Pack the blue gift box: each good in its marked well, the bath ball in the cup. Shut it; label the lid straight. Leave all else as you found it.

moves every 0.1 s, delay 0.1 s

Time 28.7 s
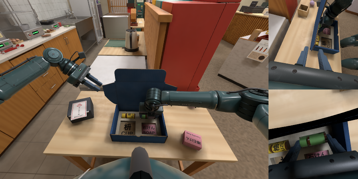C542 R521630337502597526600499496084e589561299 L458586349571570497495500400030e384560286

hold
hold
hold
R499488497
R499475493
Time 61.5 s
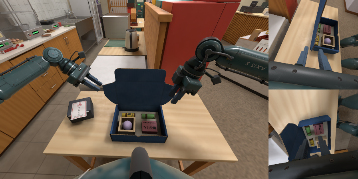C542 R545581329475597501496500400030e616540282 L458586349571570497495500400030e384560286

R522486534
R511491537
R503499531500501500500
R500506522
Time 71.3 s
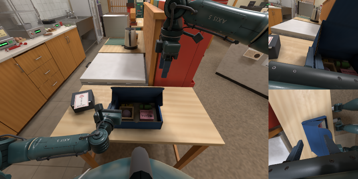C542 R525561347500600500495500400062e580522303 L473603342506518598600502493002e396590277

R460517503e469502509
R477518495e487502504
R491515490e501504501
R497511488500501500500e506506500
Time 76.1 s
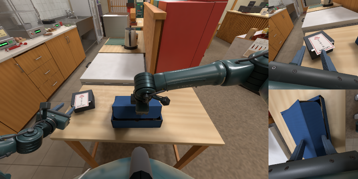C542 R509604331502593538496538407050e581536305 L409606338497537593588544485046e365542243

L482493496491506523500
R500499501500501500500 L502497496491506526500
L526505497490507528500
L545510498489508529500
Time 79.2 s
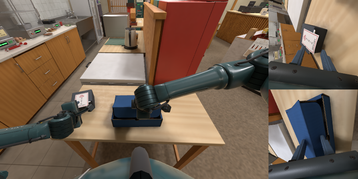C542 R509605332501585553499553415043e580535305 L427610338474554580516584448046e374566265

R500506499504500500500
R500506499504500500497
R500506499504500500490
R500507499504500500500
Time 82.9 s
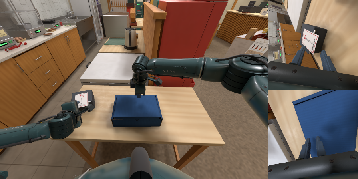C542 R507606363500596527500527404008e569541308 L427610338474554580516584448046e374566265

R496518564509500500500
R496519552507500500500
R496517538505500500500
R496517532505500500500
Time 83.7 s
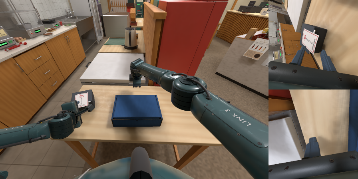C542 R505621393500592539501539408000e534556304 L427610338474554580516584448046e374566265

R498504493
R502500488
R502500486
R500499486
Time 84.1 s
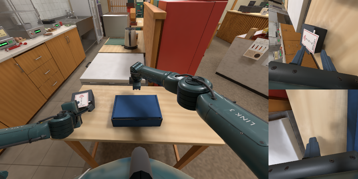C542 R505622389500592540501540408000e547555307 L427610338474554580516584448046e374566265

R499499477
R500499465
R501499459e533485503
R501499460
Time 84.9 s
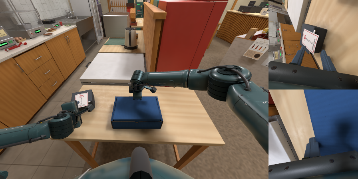C542 R505621369500592540500540408000e565547308 L427610338474554580516584448046e374566265

hold
hold
hold
hold
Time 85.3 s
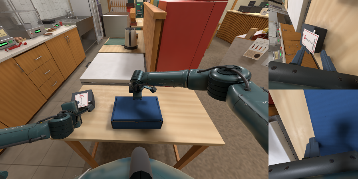C542 R505621369500592540500540408000e565547308 L427610338474554580516584448046e374566265

R499491509
R499480515498500500500
R502471499494500500500
R505469473490500500500
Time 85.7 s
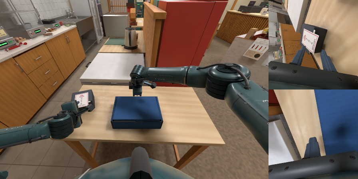C542 R506614371500593536500536407000e565544309 L427610338474554580516584448046e374566265

R507474451490500500500
R507484439491500499500
R505497434487500499500
R502506436481501500500
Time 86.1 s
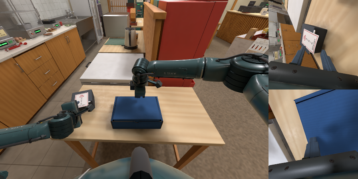C542 R508607347500598521500521402000e575538307 L427610338474554580516584448046e374566265

R500512450481501500500
R500514467485501500500
R500510483491500499500
hold
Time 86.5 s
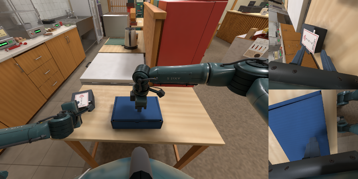C542 R508612332500600499499499400000e577542307 L427610338474554580516584448046e374566265

R500501499499500500500
hold
hold
R500502500
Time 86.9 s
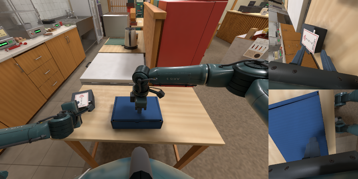C542 R508612331500600499499499400000e576542307 L427610338474554580516584448046e374566265

R500504500
R500506500
R499506500
R499505501
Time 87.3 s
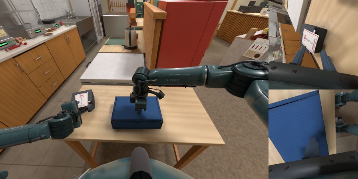C542 R508614331500600498499498400000e576543307 L427610338474554580516584448046e374566265

R500505501
R500506501
R500507501
R500506501
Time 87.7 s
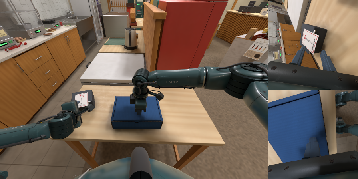C542 R508616331500600498499498400000e576544307 L427610338474554580516584448046e374566265

R500506501
R500506501
R500507501
R500507501
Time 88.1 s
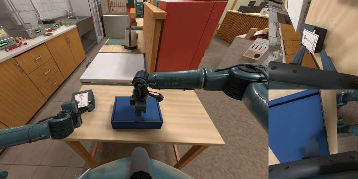C542 R508617332500600499499499400000e576545307 L427610338474554580516584448046e374566265

R500500500
hold
hold
hold
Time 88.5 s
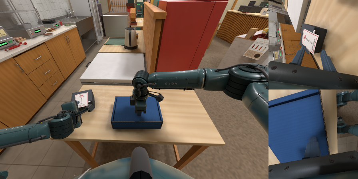C542 R508617331500600499499499400000e576545307 L427610338474554580516584448046e374566265

hold
hold
R500489501 L499501507
R503478501 L498502513
R517476505 L497505515500499500500
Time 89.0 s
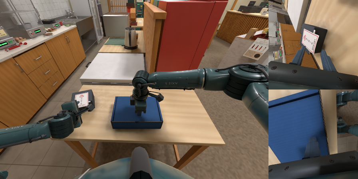C542 R508614332500600499499499400000e577543307 L427610340474554580516584448046e374566266

R534481508501500500500 L496507514
R546489511 L496508513
R552495512 L496507511500500500474
R554499512 L498505506
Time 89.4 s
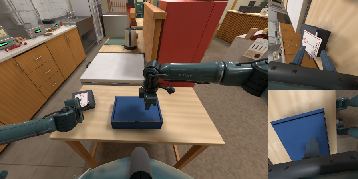C542 R523607335500600499499499400000e591540301 L425613346473554580517584448046e375567267

R554501511
R552502511501501500500 L500500500
R547502510
R536501507e519497485
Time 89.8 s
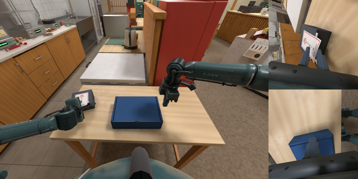C542 R546608339500600500498500400000e605540292 L424614347474554580517584448020e375568267

R525501504
R513500502
hold
hold
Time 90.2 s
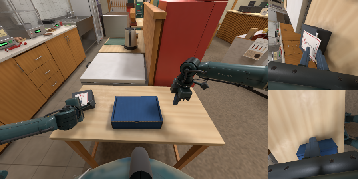C542 R555608341500600500498500400000e608540289 L424614347473554580517584448020e375567267

L500500500500500500480
hold
hold
hold
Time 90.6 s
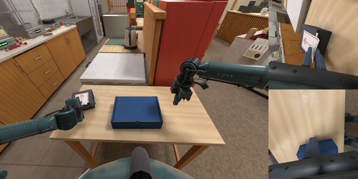C542 R555608341500600500498500400000e608540290 L424614347473554580517584448002e375567267

hold
hold
L498489505
L497478510
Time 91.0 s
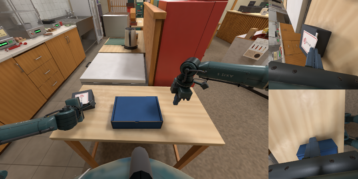C542 R555608341500600500498500400000e608539290 L425613347474555579517584448000e375567267

L495471514
L496470514
L496468514
L496469513
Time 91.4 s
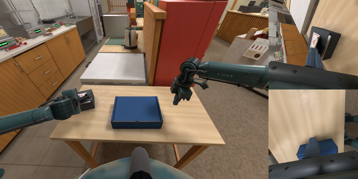C542 R555608341500600500498500400000e608540290 L423601353473555579517584448000e375563269

L498467513501501500500
L503470511500502500500
L522475507500503500500e508497518
L542481502500505500500
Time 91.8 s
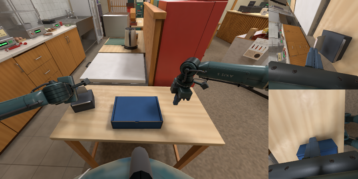C542 R555608341500600500498500400000e608539290 L423588358475554580516584448000e376560273

L555489497500506500500
L560496494500507500500
L561501492501507500500
L561502492500507500500
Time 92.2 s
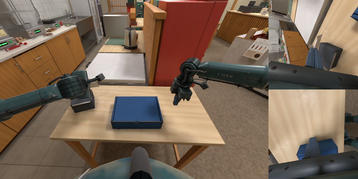C542 R555608341500600500498500400000e608540290 L447584356483555582511584447000e389566288

L561502492500507500500e542511532
L561503492500507500500e545508530
L561503491500507500500
L561502491500506500500
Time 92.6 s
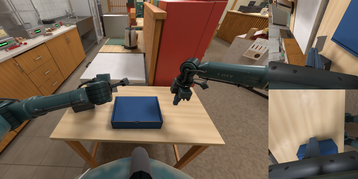C542 R555608341500600500498500400000e608540290 L474585352491554583506584446000e408571301

L559503491500506500500
L554504492500506500500
L542504493500506500500
L529503495500504500500
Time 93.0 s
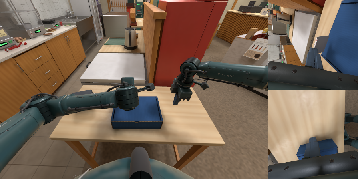C542 R555608341500600500498500400000e608539290 L498587349498555584501584445000e428574307

L515502498500502500500
hold
L500500500
hold
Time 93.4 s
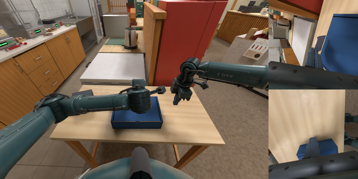C542 R555608341500600500498500400000e608540290 L504587348500555584499584445000e431574307

L499502499
L499510496
L498518493
L498520492
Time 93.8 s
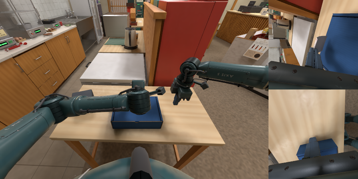C542 R555608341500600500498500400000e608540290 L503590347500554584499584446000e430576306

L499519492e497506496
L500517488
L500516483
L500517482
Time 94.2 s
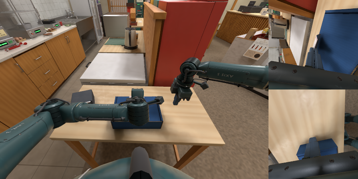C542 R555608341500600500498500400000e608540290 L503598342500554584499584446000e429580304

L500519483
L500521485
L500522488
L500522491
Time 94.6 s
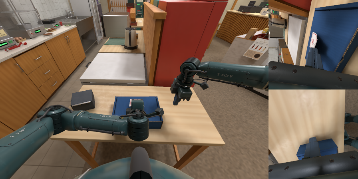C542 R555608341500600500498500400000e608540290 L503606335500554584499584446000e429585301

L500521493500500500512
L500513496
hold
hold
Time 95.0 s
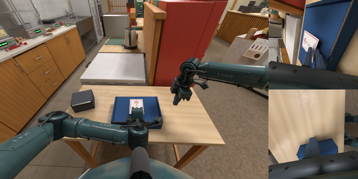C542 R555608341500600500498500400000e608540290 L503613332500554584499584446012e429587299

hold
hold
hold
hold
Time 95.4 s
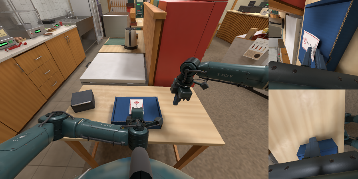C542 R555608341500600500498500400000e608540290 L503613332500554584499584446012e429587299

hold
R486501500 L500493489
R470502500 L499486479500501500540
R454502501 L494482476500502500540
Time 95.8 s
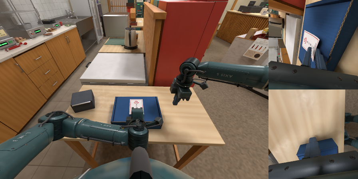C542 R551608341500600500498500400000e605540293 L503611329501554584499584446012e429588299

R444502501 L487481482500503500540e490493503
R439502501 L475482496500504500535
R438502501500499500500 L463485510
R439502502 L454488521500501500500
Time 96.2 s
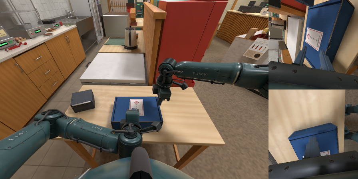C542 R527609342500600500498500400000e586541303 L495603324505554584497584446048e418583299

R444504502 L451490527500501500500
R456506501 L450493529500501500500
R470507501 L450494529500502500500e443469471
R486505501500500501500 L449495526500504500500e445465464
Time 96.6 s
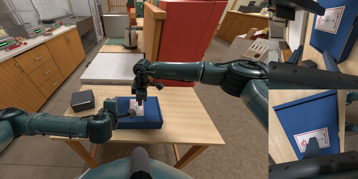C542 R506611343501600500499500400000e570544308 L474600336506555584495584446060e393571289

L447494522500506500500e448463456
L449489513500509499500
L454484504500512499500
L465485499500510500500
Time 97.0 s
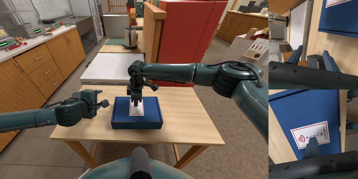C542 R503612343500600500499500400000e569544308 L452596344515555582489584447060e372555268

L476489499500506500500
L487494500
R500500500
hold
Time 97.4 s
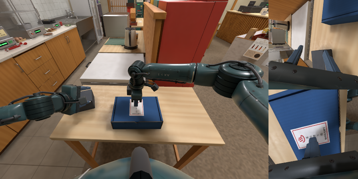C542 R504612343500600500499500400000e569544308 L443592343522555581485584447060e368550259

hold
hold
hold
L500502499
hold
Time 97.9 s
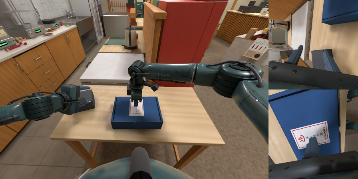C542 R503612343500600500499500400000e569544308 L443592343522555581485584447060e368550259

hold
hold
R501503510
R503507520
R503509523
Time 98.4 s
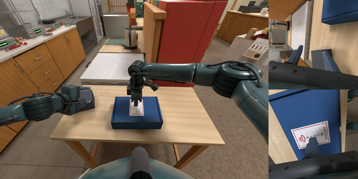C542 R504613346500600500499500400000e567545308 L443592343522555581485584447060e368550259

R503508522500501500500
R502508514
R500509505
R500506500
